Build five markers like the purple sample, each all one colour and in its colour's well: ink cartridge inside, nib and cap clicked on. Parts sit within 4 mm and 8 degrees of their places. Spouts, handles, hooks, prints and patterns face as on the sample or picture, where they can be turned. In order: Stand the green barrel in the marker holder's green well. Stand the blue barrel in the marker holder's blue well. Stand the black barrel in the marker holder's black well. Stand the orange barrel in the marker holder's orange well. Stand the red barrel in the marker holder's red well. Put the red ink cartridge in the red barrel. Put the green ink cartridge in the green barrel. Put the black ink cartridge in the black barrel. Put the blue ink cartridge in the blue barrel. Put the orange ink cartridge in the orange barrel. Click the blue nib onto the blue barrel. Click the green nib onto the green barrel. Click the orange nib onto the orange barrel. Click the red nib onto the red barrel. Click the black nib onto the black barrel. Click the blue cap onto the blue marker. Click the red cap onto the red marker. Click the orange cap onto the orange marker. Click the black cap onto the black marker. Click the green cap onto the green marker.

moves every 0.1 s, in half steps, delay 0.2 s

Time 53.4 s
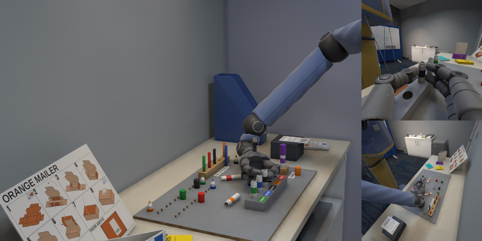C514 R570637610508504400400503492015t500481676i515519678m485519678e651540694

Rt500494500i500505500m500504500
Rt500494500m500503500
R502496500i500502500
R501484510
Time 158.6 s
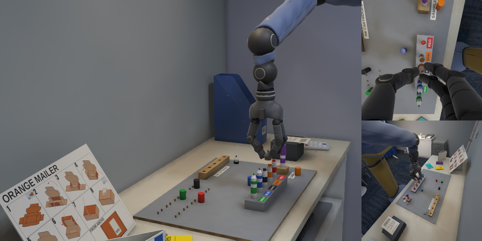C514 R574620614504600497589495455003t500484676i515513678m485505676e631486692

hold
hold
R504500500
R506506504502500498500
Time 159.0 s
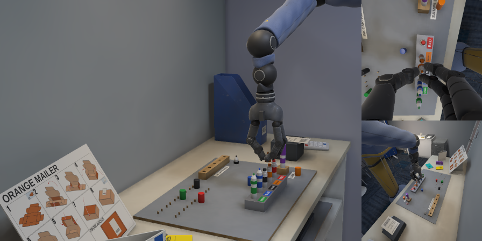C514 R574621614504600497589495455003t500484676i515513678m485505676e631487692

R508508506
R508510506502500498500
R508510506
R506510502
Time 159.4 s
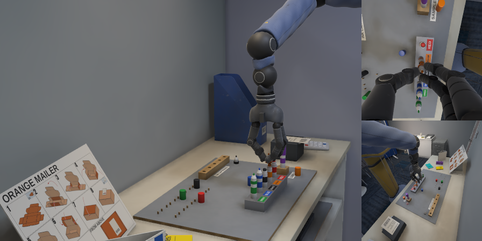C514 R574622616505600498589494455003t500484676i515513678m485505676e631488692

R504508500
R502506498
R502504496
R502504496
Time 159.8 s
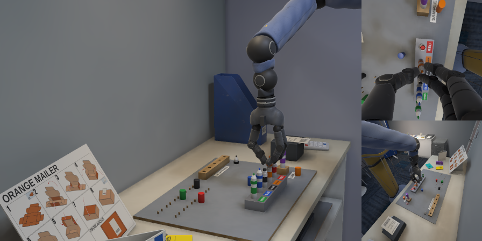C514 R575625617506600498589494455003t500484676i515513678m485505676e631490693

R502504498
R502506498
hold
hold
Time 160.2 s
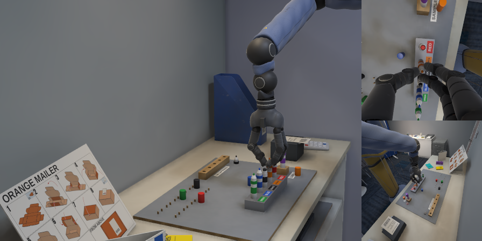C514 R575627617506600498589494455003t500484676i515513678m485505676e630490693

hold
R502502498t500506498i500492497m500499500
R502506498t500511496i500488496m500496498
R502512498t500514495i500486495m500494497
R502518498i500485495
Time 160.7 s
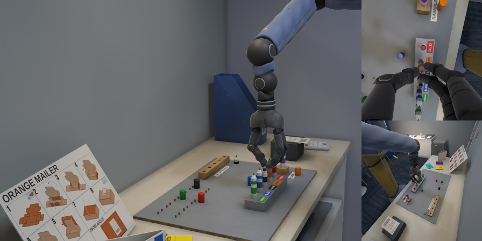C514 R575627617506600498589494455002t500484676i515513678m485505676e630491692

R502522498i500485495
R504524498t500513494i500486495
R504524498t500509497i500488497m500501501
R504522498t500505499i500491498m500503502
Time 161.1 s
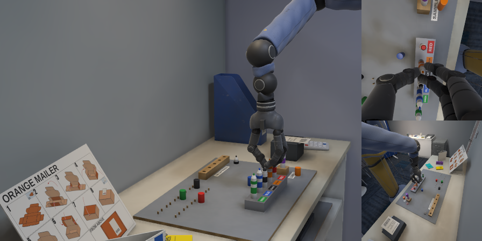C514 R575628617506600498589494455000t500486675i515514678m485500674e629492692

R504514498t500501500i500493499m500506503
R506502498i500493499m500504502
R506496498t500502499i500497499m500499499
R504494498t500500499i500501500
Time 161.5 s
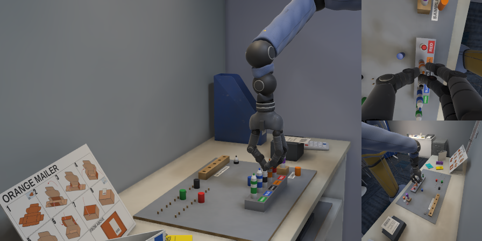C514 R575628617506600499589494455002t500485675i515517679m485503676e629492692

R502494496t500499499i500503500m500499498
Rt500498500i500504500m500502500
Rt500496500i500505500m500504500
Rt500491501i500508500m500516502
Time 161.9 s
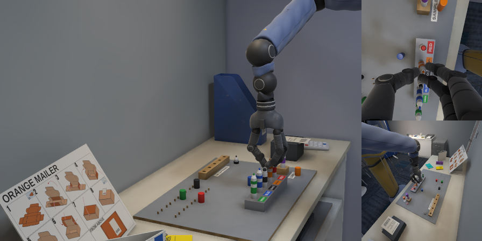C514 R575628617506600498589494455003t500484675i515517678m485503675e630492692

Rt500493502i500504500m500517503
Rm500515503
R502498498t500498501
R502492498m500504501e502496500
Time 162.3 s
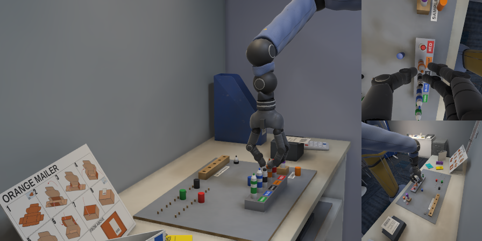C514 R575627617506600498589494455019t500477676i515524678m485515676e630492692

R502478498e506486502
R502462498500502500500
R504446500500506500500m500501500
R508446506502518500500t500501500i500499500m500499500
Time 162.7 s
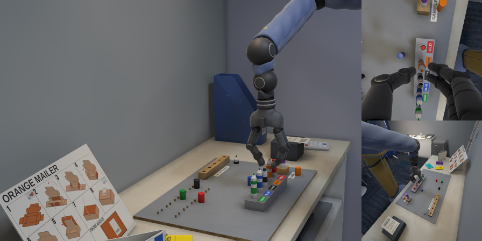C514 R575625617506600498589494454025t500475677i515524678m485523678e631489693

R511466519504538500500m500499500
R514486531504558500500e539502518
R520496543504580500500e551506523
R523498549506594500500e559510527
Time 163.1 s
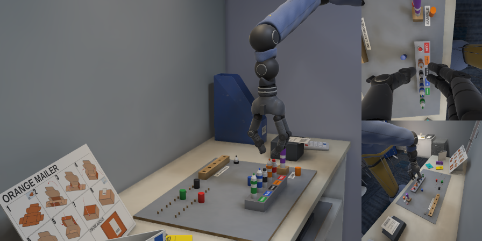C514 R576616619505600498581495441024t500476677i515523678m485522678e636486695

R525498553506602502500e569514530
R527498553506604502500m500501500e571518528
R527496551504602502500e569516524
R525496553504602502500e569516522
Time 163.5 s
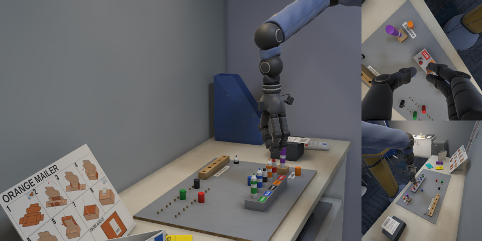C514 R582616631503600499516499401023t500476677i515523678m485522678e652489702

R525496553504604502500e567512520
R525498553502604504500e571512518
R525498553502602504500
R525498553502602504500
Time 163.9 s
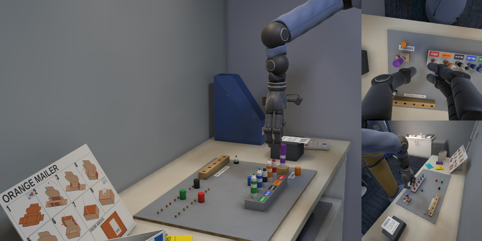C514 R587616642501600500450501413024t500476677i515523678m485523678e663491705

R525498553502604504500
R527498551500604504500
R525498551500600506500e570512506
R524508547500592506500e562508503
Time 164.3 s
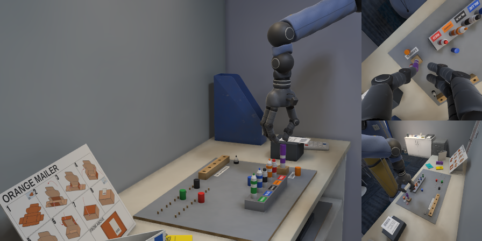C514 R592616655499600502403499474024t500476677i515523678m485523678e678494707

R520530539498578504500e542512502
R515554527500558504500e520514501
R507572514500534502500
R504572506500514502500
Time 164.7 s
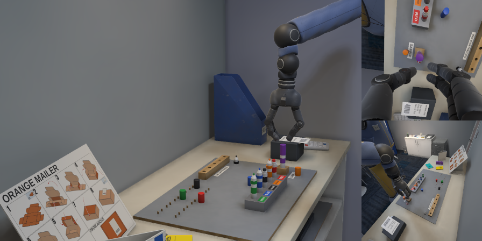C514 R597621666496600502412496547024t500476677i515523678m485523678e691497708

R504554500
R504530498
R502510496
R502500496
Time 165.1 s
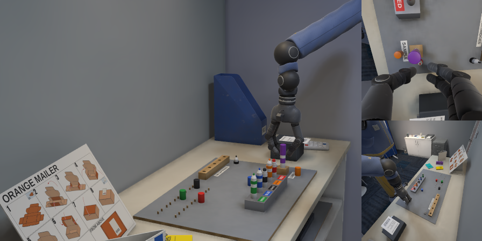C514 R598635668496600503417495556024t500476677i515523678m485523678e688500708

hold
R500496498500502500500
hold
hold
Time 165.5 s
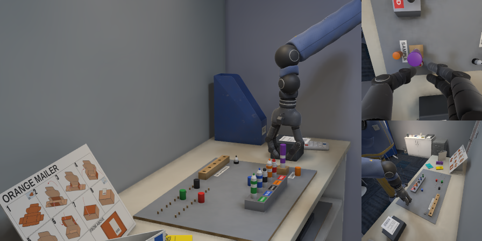C514 R598636668495600503417495556024t500476677i515523678m485523678e688500708

R504510496
R508524496
R508532496
R506534496i500499500
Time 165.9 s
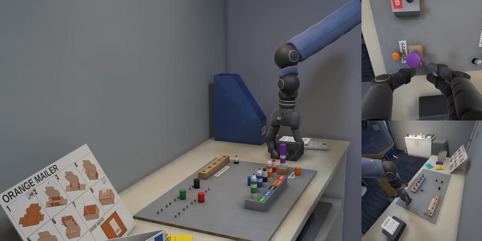C514 R598638668496600503418495557024t500476677i515523678m485523678e687500708

R502528498t500503499i500497499m500497499
R502522498t500503500i500496500m500497500
R502512498t500505500i500495500m500495500
R504504496i500496500
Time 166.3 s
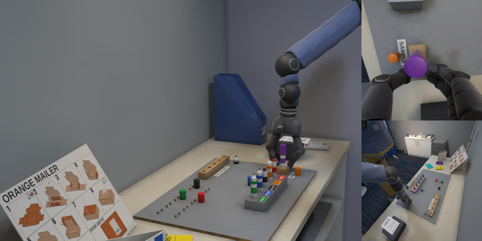C514 R599645667496600503418495557023t500477677i515522678m485523678e685502708

Rt500505500i500495500m500495500
Rt500505500i500495500m500495500
Rt500505500i500495500m500495500
R500498498t500499500i500500499m500495500
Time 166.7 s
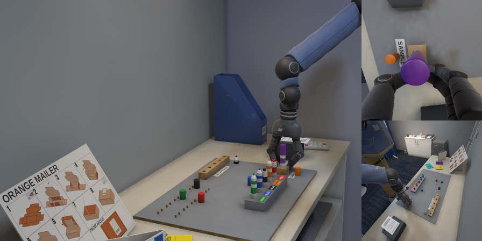C514 R599647667496600503418495557011t500482677i515516678m485517678e684502708

Ri500501499m500495500
Rm500495500
Rm500495500
Rt500503499i500498499m500499499
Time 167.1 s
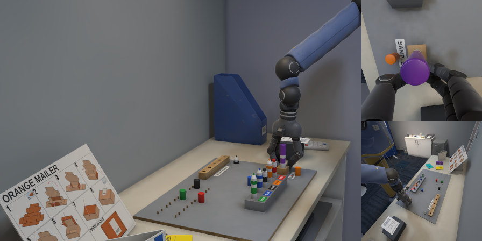C514 R599647667496600503418495557009t500482677i515516678m485512678e684502708

Rt500506498i500496499m500499498
hold
Ri500496499
Ri500495499m500499500
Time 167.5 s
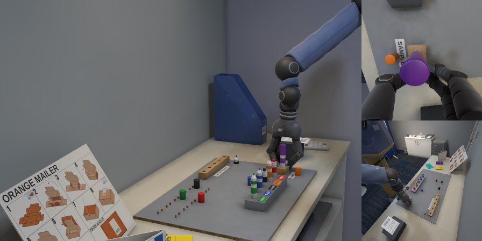C514 R599647667496600503418495557005t500484676i515517678m485508677e684502708

R502494498
R502482498
R502466498i500495498
R502444496
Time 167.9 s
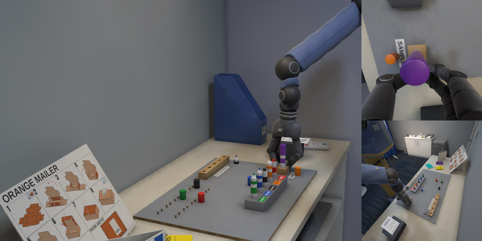C514 R599646668496600503418495557004t500485676i515516678m485507676e685502708

R500424496
R500414498
R500412498
R502412496
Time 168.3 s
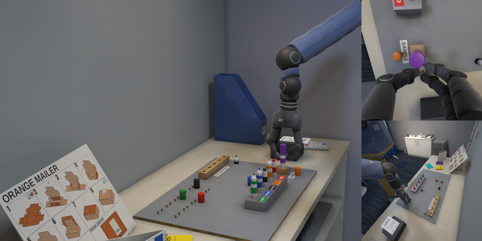C514 R599636667495600503418495557004t500485676i515516678m485507676e690501708

R498418494
R491434478500496498500
R482454457500494498500
R472476428500492498500
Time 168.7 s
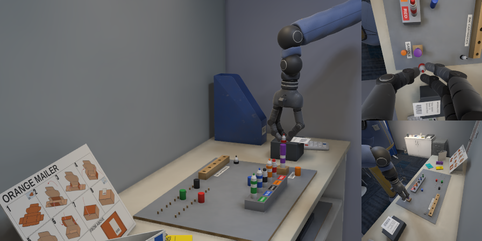C514 R599617667495600503418494557004t500485676i515516678m485507676e696498708

R461492408500490498500e408488491
R457498398500490500500e397486487
R459500400500490500500e397488483
R468516416500490500500
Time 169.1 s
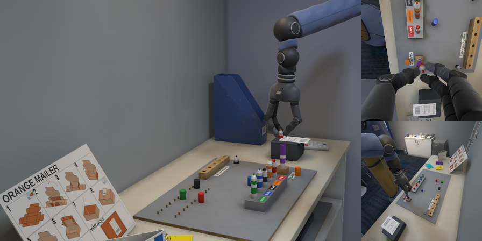C514 R593612653496600502414495552004t500485676i515516678m485507676e682496708

R477534437498492500500
R490538463
R497530484
R502514496
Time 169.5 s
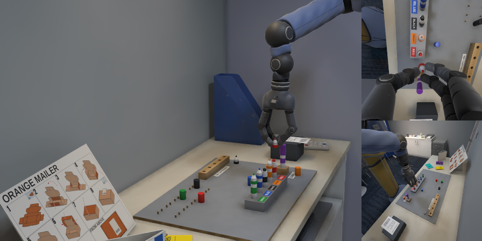C514 R585616636496600502411495546004t500485676i515516678m485507676e661495704

R502502498
hold
hold
R500502492
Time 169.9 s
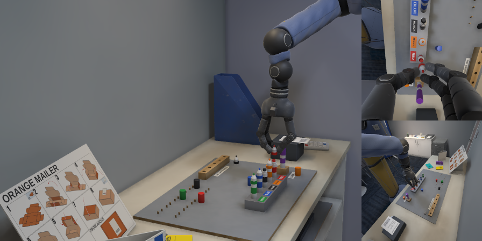C514 R584620634496600502411495545004t500485676i515516678m485507676e658497704

R501506488
R501508486502500502500
R501508484
R501508486
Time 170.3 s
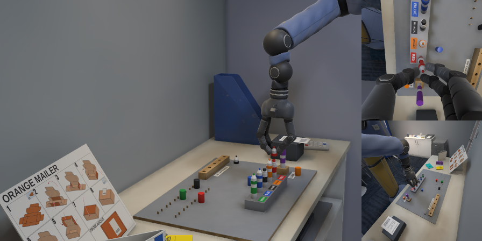C514 R584621633496600502411496545004t500485676i515516678m485507676e657497703

R501508490i500494498
R502508494
R502506498
R500504498
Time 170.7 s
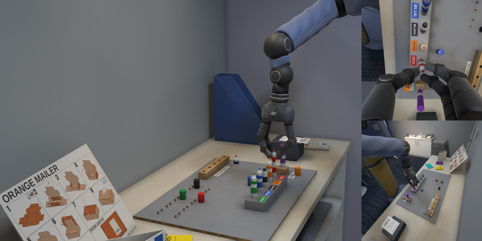C514 R583624630495600502411494545004t500485676i515516678m485507676e654499702

R500504498
R502506498
R502506496e500498500
R502502496
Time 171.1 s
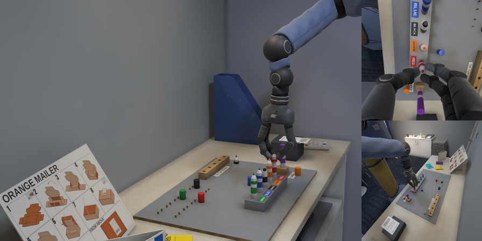C514 R583626631495600502411494545004t500485676i515516678m485507676e654500702

hold
hold
R502500498t500505498i500493497m500498499
R502506498t500509497i500489496m500495498
